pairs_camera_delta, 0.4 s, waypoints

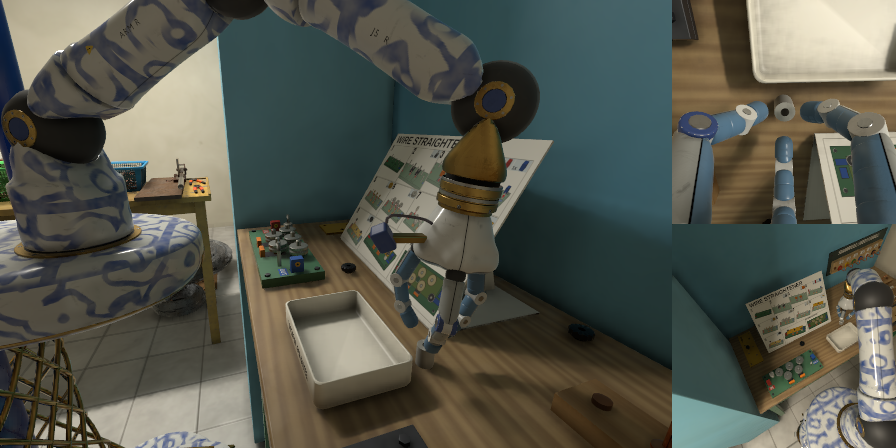R 114 123 380, -14 94 31, 19 -29 94, 34, tips 0 -25 146, 21 13 146, -22 12 147. Base. Camera 280, 1 -96 -29

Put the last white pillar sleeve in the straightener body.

position x=-3 y=+26 z=+10 rotation rx=+0.0 ry=+0.2 rz=-0.2 grip=+1 thumb thumb_x=+0 thumb_y=+0 thumb_z=+0 index index_x=+0 index_y=+0 index_z=+0 middle middle_x=+0 middle_y=+0 middle_z=+0 | base forward=+0 left=+0 turn_left=+0.0
